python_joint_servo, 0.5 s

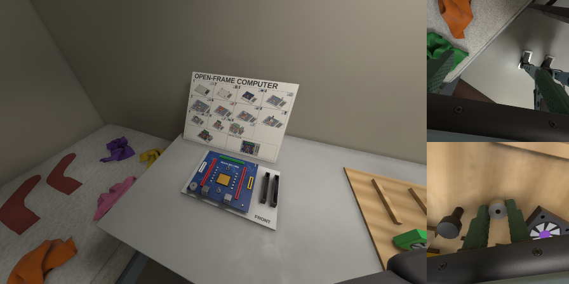R joints 114 119 -92 96 93 -81 -107, 208 -706 28, 0 0 -100, 99 -11 0, 24. L joints 126 94 -85 124 -85 98 -150, 358 460 102, -1 0 -100, 0 -100 0, 110. Torso joints 333. Base. Camera 221 -14 441, 74 -13 -66, -17 -99 0
right.servo_j([1.996, 2.076, -1.602, 1.670, 1.623, -1.420, -1.873])
right.gripper.move(0.024)
left.servo_j([2.199, 1.648, -1.483, 2.163, -1.482, 1.707, -2.621])
left.gripper.move(0.110)
torso.move(0.333)
base.move(0.000, 0.000, 0.000)

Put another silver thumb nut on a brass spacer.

right.servo_j([1.974, 2.092, -1.423, 1.705, 1.651, -1.574, -1.890])
right.gripper.move(0.018)
